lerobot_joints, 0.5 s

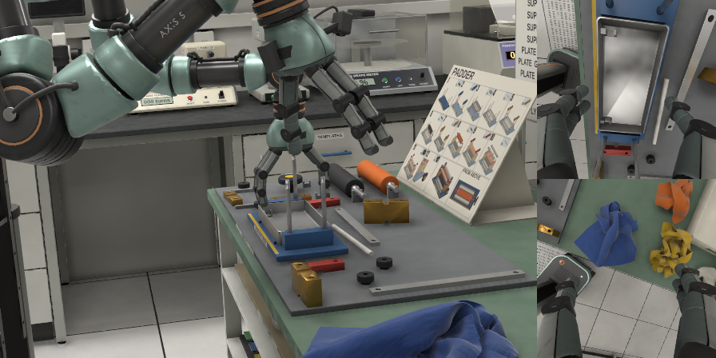R joints 11 18 120 23 -111 57, 489 -280 1136, 31 7 -95, 67 -72 17, 126, tips 0 -75 146, 12 74 147, -12 74 147. L joints -8 21 100 20 -91 -155, 372 343 914, -1 0 -100, 93 37 -1, 105, tips 0 63 146, 12 -60 147, -12 -59 147. Torso joints 924. Base. Camera 552 -1286 1332, -13 96 -23, 99 12 -5
{"right_j1.pos": 10.9, "right_j2.pos": 18.0, "right_j3.pos": 120.4, "right_j4.pos": 23.3, "right_j5.pos": -111.2, "right_j6.pos": 57.3, "right_grip.pos": 100, "right_thumb_x.pos": 0.0, "right_thumb_y.pos": -75.0, "right_thumb_z.pos": 145.5, "right_index_x.pos": 11.5, "right_index_y.pos": 73.7, "right_index_z.pos": 146.7, "right_middle_x.pos": -11.5, "right_middle_y.pos": 73.7, "right_middle_z.pos": 146.7, "left_j1.pos": -8.4, "left_j2.pos": 20.7, "left_j3.pos": 99.8, "left_j4.pos": 20.4, "left_j5.pos": -91.1, "left_j6.pos": -154.7, "left_grip.pos": 84, "left_thumb_x.pos": 0.0, "left_thumb_y.pos": 62.9, "left_thumb_z.pos": 145.6, "left_index_x.pos": 11.5, "left_index_y.pos": -59.6, "left_index_z.pos": 146.8, "left_middle_x.pos": -11.5, "left_middle_y.pos": -59.4, "left_middle_z.pos": 146.7, "t1.pos": 923.5, "forward.pos": 0.0, "left.pos": 0.0, "turn_left.pos": 0.0}

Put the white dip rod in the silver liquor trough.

{"right_j1.pos": 10.9, "right_j2.pos": 18.0, "right_j3.pos": 120.6, "right_j4.pos": 23.3, "right_j5.pos": -111.2, "right_j6.pos": 57.3, "right_grip.pos": 100, "right_thumb_x.pos": 0.0, "right_thumb_y.pos": -74.9, "right_thumb_z.pos": 145.6, "right_index_x.pos": 11.5, "right_index_y.pos": 73.6, "right_index_z.pos": 146.8, "right_middle_x.pos": -11.5, "right_middle_y.pos": 73.6, "right_middle_z.pos": 146.8, "left_j1.pos": 0.8, "left_j2.pos": 26.9, "left_j3.pos": 101.2, "left_j4.pos": 33.6, "left_j5.pos": -103.2, "left_j6.pos": -113.2, "left_grip.pos": 87, "left_thumb_x.pos": 0.0, "left_thumb_y.pos": 63.9, "left_thumb_z.pos": 145.6, "left_index_x.pos": 11.5, "left_index_y.pos": -62.7, "left_index_z.pos": 146.8, "left_middle_x.pos": -11.5, "left_middle_y.pos": -62.6, "left_middle_z.pos": 146.7, "t1.pos": 923.5, "forward.pos": 0.0, "left.pos": 0.0, "turn_left.pos": 0.0}
